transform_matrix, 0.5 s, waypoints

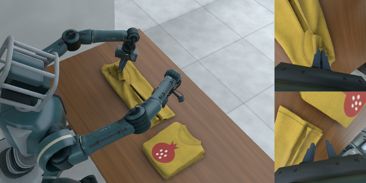R 528 -170 897, -42 0 -91, -64 -71 29, 34. L 559 163 876, -34 0 -94, -77 57 27, 4. Base. Camera -72 -831 2132, 38 50 -78, 83 -56 4
right matrix: 0.645 -0.637 -0.422 0.528 -0.702 -0.712 0.004 -0.170 -0.303 0.294 -0.907 0.897; gripper: 0.034
left matrix: -0.538 -0.773 -0.336 0.559 -0.820 0.572 -0.002 0.163 0.194 0.275 -0.942 0.876; gripper: 0.004
base: 0.000 0.000 0.000

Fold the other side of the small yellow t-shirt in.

right matrix: 0.642 -0.638 -0.425 0.528 -0.703 -0.711 0.004 -0.170 -0.305 0.296 -0.905 0.897
left matrix: -0.538 -0.774 -0.333 0.566 -0.820 0.573 -0.008 0.165 0.197 0.269 -0.943 0.873
